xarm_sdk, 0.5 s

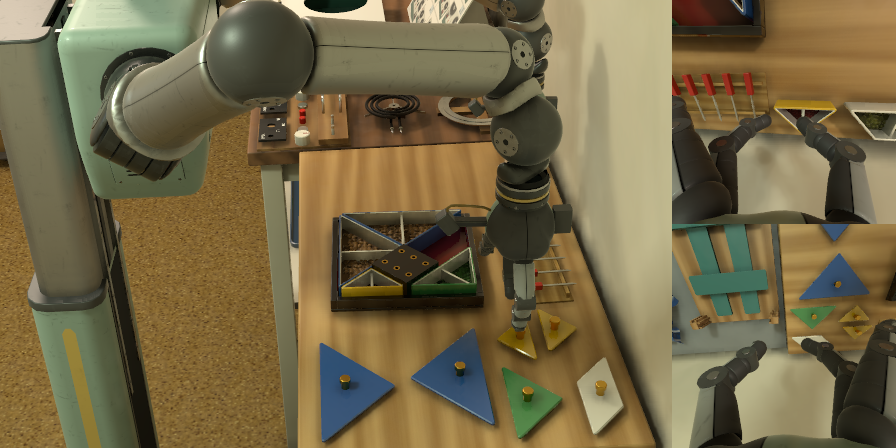R 513 -386 254, 0 0 -100, 0 100 0, 40, tips 0 -30 145, 23 100 131, 0 28 146, -23 100 131. L 631 199 90, -2 -12 -99, 9 99 -12, 29, tips 0 24 145, 23 -102 129, 0 -22 147, -23 -102 129. Camera 306 -1386 1036, 0 84 -55, 100 -3 -4
right.set_servo_cartesian([512.9, -385.6, 253.9, 179.9, -0.1, 180.0])
right.set_gripper_position(269)
right.move_thumb(0.0, -29.9, 145.1)
right.move_index(23.0, 100.2, 131.3)
right.move_middle(0.0, 27.7, 146.5)
right.move_ring(-23.0, 100.2, 131.3)
left.set_servo_cartesian([630.6, 199.4, 89.7, -173.3, -0.5, 174.7])
left.set_gripper_position(192)
left.move_thumb(0.0, 23.9, 144.7)
left.move_index(23.0, -102.5, 129.2)
left.move_middle(0.0, -22.4, 146.7)
left.move_ring(-23.0, -102.4, 129.5)

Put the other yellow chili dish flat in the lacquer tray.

right.set_servo_cartesian([512.8, -385.5, 254.3, 179.9, 0.0, 180.0])
right.set_gripper_position(268)
right.move_thumb(0.0, -29.9, 145.2)
right.move_index(23.0, 104.1, 127.5)
right.move_middle(0.0, 27.6, 146.5)
right.move_ring(-23.0, 104.1, 127.5)
left.set_servo_cartesian([647.6, 225.1, 62.9, -173.3, 0.1, 179.6])
left.set_gripper_position(193)
left.move_thumb(0.0, 24.0, 144.6)
left.move_index(23.0, -101.9, 129.8)
left.move_middle(0.0, -22.3, 146.6)
left.move_ring(-23.0, -102.4, 129.6)
